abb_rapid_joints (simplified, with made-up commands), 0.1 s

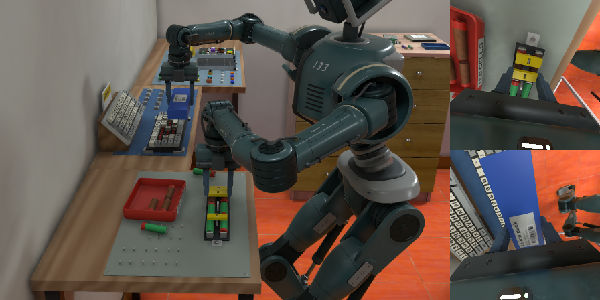R joints 100 70 -95 106 -85 93 -44, 428 -352 131, 0 0 -100, -98 18 0, 58. L joints 78 33 -86 115 79 -93 -18, 377 89 40, 1 2 -100, -98 18 0, 46. Torso joints 327. Base. Camera 581 1320 711, -16 -90 -41, -99 17 1
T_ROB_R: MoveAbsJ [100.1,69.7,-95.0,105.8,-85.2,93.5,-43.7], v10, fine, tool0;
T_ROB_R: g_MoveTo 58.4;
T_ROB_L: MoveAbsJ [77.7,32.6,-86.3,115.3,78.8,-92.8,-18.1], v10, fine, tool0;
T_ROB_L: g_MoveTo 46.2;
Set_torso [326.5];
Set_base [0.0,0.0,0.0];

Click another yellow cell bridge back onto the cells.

T_ROB_R: MoveAbsJ [100.1,69.7,-95.0,105.8,-85.1,93.5,-43.6], v10, fine, tool0;
T_ROB_R: g_MoveTo 48.7;
T_ROB_L: MoveAbsJ [78.8,34.2,-85.1,116.0,80.6,-93.9,-19.1], v100, fine, tool0;
T_ROB_L: g_MoveTo 36.4;
Set_base [-0.1,0.0,0.0];
